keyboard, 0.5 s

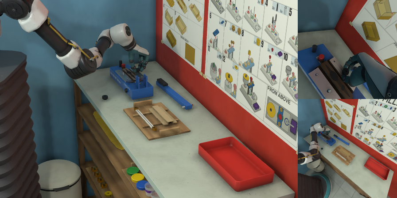R -51 779 2012, 0 100 1, 73 -1 69, 18, tips 15 30 124, 24 64 126, 6 62 125, -10 41 59, -22 41 53. Base. Camera 859, 0 42 91, 100 0 0

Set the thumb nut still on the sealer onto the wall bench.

> r7 x15
